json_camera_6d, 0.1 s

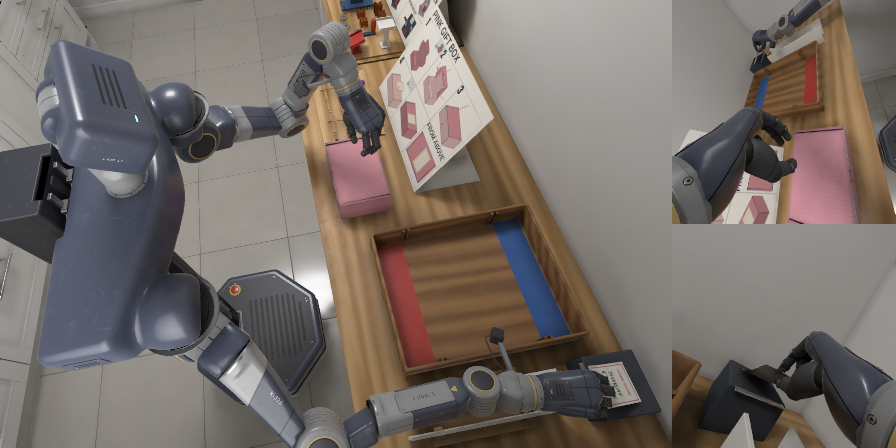R 498 306 737, 84 27 47, 54 -38 -75, 0, tips 15 39 123, 17 51 124, 6 45 65, -10 41 58, -22 41 52. L 58 -190 937, 5 46 89, -63 -67 39, 28, tips 15 -25 125, 24 -68 125, 7 -68 126, -10 -40 66, -22 -39 59. Base. Camera 1798, -5 -46 -88
{"right": {"position": [0.498, 0.306, 0.737], "rotation": [0.024, -0.886, 0.464, 0.540, -0.379, -0.751], "gripper": 0.000, "thumb": [0.015, 0.039, 0.123], "index": [0.017, 0.051, 0.124], "middle": [0.006, 0.045, 0.065], "ring": [-0.010, 0.041, 0.058], "little": [-0.022, 0.041, 0.052]}, "left": {"position": [0.058, -0.190, 0.937], "rotation": [-0.771, 0.584, -0.254, -0.634, -0.670, 0.385], "gripper": 0.028, "thumb": [0.015, -0.025, 0.125], "index": [0.024, -0.068, 0.125], "middle": [0.007, -0.068, 0.126], "ring": [-0.010, -0.040, 0.066], "little": [-0.022, -0.039, 0.059]}, "base": [0.000, 0.000, 0.000]}

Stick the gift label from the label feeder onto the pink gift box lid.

{"right": {"position": [0.495, 0.280, 0.718], "rotation": [0.023, -0.887, 0.460, 0.456, -0.400, -0.795], "gripper": 0.000, "thumb": [0.016, 0.043, 0.122], "index": [0.018, 0.047, 0.123], "middle": [0.006, 0.045, 0.065], "ring": [-0.011, 0.042, 0.057], "little": [-0.021, 0.041, 0.053]}, "left": {"position": [0.059, -0.190, 0.938], "rotation": [-0.771, 0.584, -0.255, -0.635, -0.670, 0.386], "gripper": 0.028, "thumb": [0.015, -0.025, 0.124], "index": [0.024, -0.069, 0.125], "middle": [0.007, -0.068, 0.126], "ring": [-0.010, -0.040, 0.066], "little": [-0.021, -0.039, 0.059]}, "base": [0.000, 0.000, 0.000]}
